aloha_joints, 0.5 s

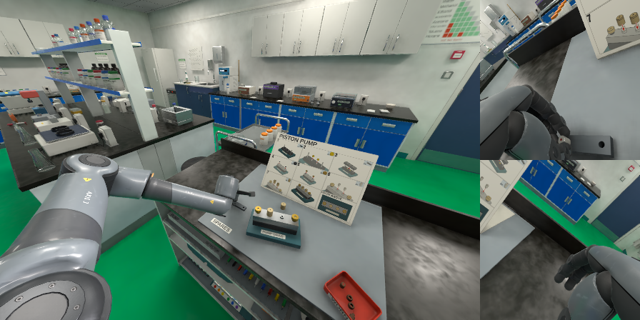R joints 36 126 -45 112 -76 41 -154, 489 -414 222, 0 1 -100, 97 -22 0, 56, tips 17 11 124, 27 83 125, 6 83 124, -16 83 121. L joints 70 74 -96 112 33 -58 102, 614 275 36, 6 3 -100, -92 -38 -7, 3, tips 17 -36 122, 24 -58 124, 6 -53 123, -13 -40 65. Torso joints 605. Base. Camera 133 36 583, 78 34 -52, 40 -92 0
[1.214, 1.298, -1.676, 1.950, 0.572, -1.021, 1.788, 0.03, 0.017, -0.036, 0.122, 0.024, -0.058, 0.124, 0.006, -0.053, 0.123, -0.013, -0.040, 0.065, 0.621, 2.192, -0.777, 1.953, -1.334, 0.717, -2.686, 0.58, 0.017, 0.011, 0.124, 0.027, 0.083, 0.125, 0.006, 0.083, 0.124, -0.016, 0.083, 0.121, 0.605, 0.000, 0.000, 0.000]

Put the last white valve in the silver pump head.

[1.338, 1.420, -1.650, 2.076, 0.708, -0.954, 1.568, 0.00, 0.018, -0.040, 0.122, 0.024, -0.054, 0.123, 0.006, -0.052, 0.123, -0.013, -0.040, 0.059, 0.621, 2.192, -0.779, 1.953, -1.334, 0.715, -2.686, 0.58, 0.017, 0.011, 0.124, 0.027, 0.082, 0.125, 0.006, 0.083, 0.124, -0.015, 0.084, 0.121, 0.606, 0.000, 0.000, 0.000]
